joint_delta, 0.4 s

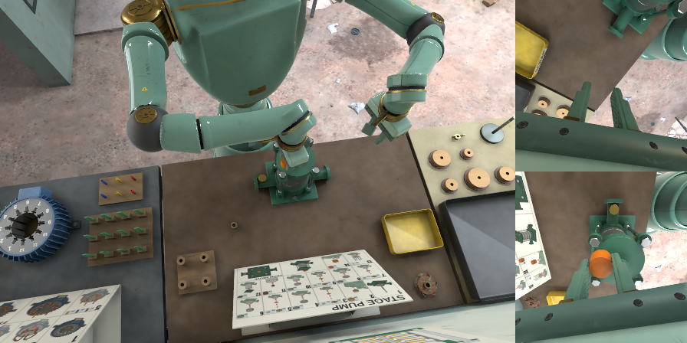R joints 103 18 -97 97 129 -102 23, 441 -37 276, 1 -1 -100, -100 4 -1, 30. L joints 76 40 -60 102 135 -143 -152, 470 211 286, 0 1 -100, -100 -8 0, 30. Torso joints 389. Base. Camera 727 -230 1078, -34 13 -93, 40 92 -2

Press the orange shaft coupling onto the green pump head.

R496434508492498503492490 L500500501500500500500500 B500500500
